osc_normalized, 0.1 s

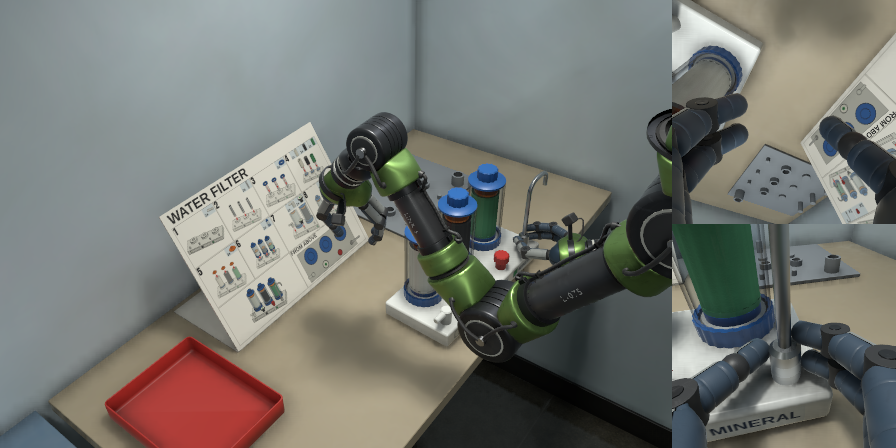R 451 -126 862, 96 -16 -23, -16 -99 5, 18, tips 0 -19 145, 12 14 145, -12 19 146. L 610 227 1015, 4 -21 -98, 90 43 -6, 49, tips 0 34 146, 12 -33 146, -12 -32 147. Base. Camera -61 941 1774, 57 -56 -60, -73 -68 -6

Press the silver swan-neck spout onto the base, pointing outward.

[-0.053, -0.003, 0.013, 0.000, 0.000, 0.000, 0.41, 0.000, -0.049, 0.000, 0.000, 0.047, 0.003, 0.000, 0.037, 0.003, 0.000, 0.000, 0.000, 0.000, 0.000, 0.000, 0.21, 0.000, 0.000, 0.000, 0.000, 0.000, 0.000, 0.000, 0.000, 0.000, 0.000, 0.000, 0.000]
